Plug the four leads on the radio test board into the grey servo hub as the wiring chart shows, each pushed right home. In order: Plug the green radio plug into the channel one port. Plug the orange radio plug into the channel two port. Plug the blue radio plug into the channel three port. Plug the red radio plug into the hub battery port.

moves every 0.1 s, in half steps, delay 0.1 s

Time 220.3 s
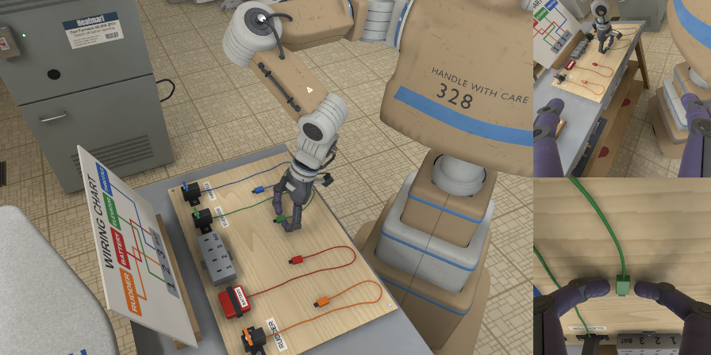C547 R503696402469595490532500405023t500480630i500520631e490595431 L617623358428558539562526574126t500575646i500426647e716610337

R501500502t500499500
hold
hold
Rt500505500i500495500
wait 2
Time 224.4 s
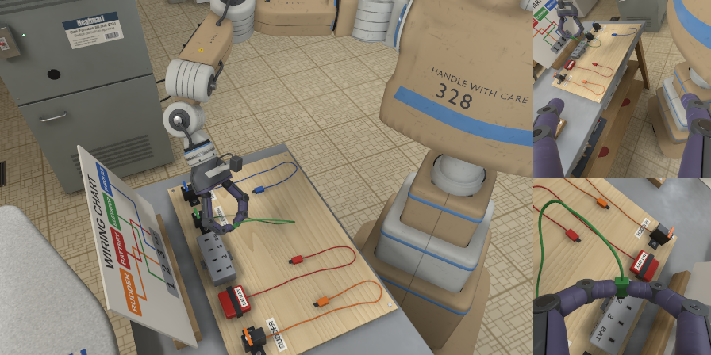C547 R479669374538573444441472424008t500487629i500512630e480599463 L617623358428558539562526574126t500575646i500426647e716610337

R476528471486522471500
R480530473487522472500
R483532478485522474500
R488532484486524471500
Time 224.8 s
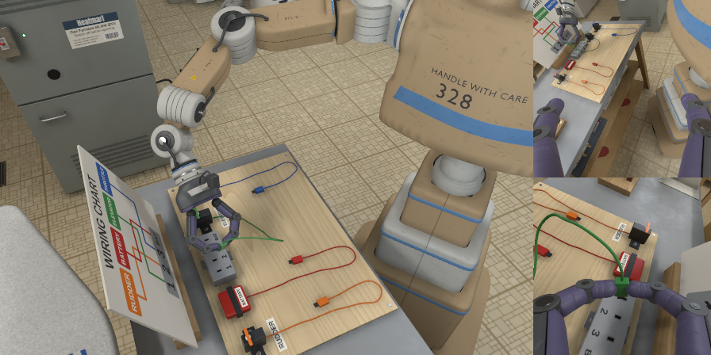C547 R474675367542558430424480438008t500487629i500512630e480610459 L617623358428558539562526574126t500575646i500426647e716610337

R493528488486524471500
R496522491487522472500
R498518494486522475500
R500512497489518478500
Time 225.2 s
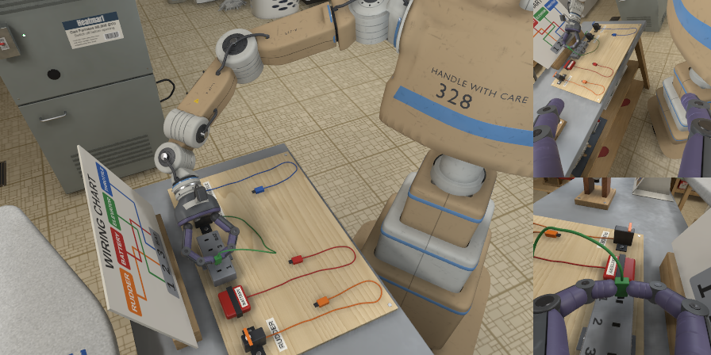C547 R471681364540542419412493453008t500487629i500512630e482622460 L617623358428558539562526574126t500575646i500426647e716610337

R500504500491514484500
R501500502496508491500t500512493i500481487
R501498502t500509495i500484490
Rt500506497i500489494
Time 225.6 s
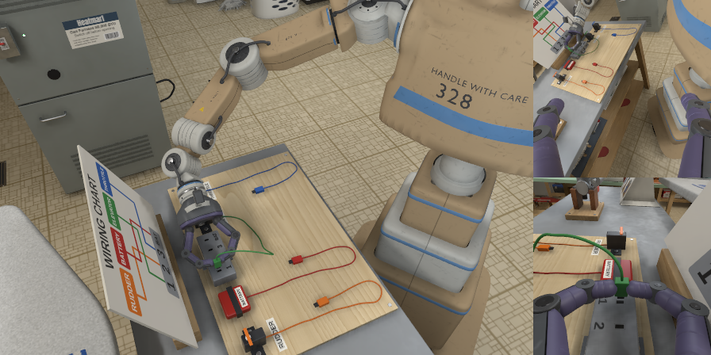C547 R471682363537534414408500460009t500487629i500512630e484629462 L617623358428558539562526574126t500575646i500426647e716610337

R503498500498500501500
hold
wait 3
R503496500
R504494499
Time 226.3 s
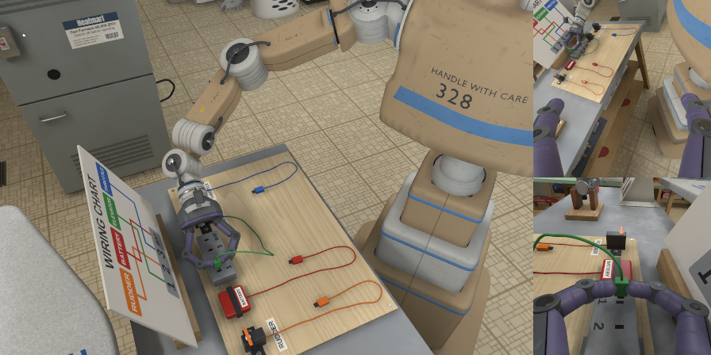C547 R471682363537533413408499460009t500486629i500512630e484629462 L617623358428558539562526574126t500575646i500426647e716610337

hold
hold
hold
R502500503
R502508503
